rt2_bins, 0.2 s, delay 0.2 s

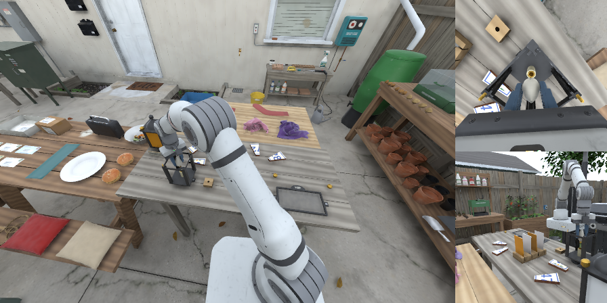R 493 446 157, 1 0 -100, -72 69 -1, 32. Base. Camera 4 156 760, 69 5 -72, 7 -100 0

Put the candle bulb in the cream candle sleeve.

0 128 128 127 128 128 128 187 128 128 128
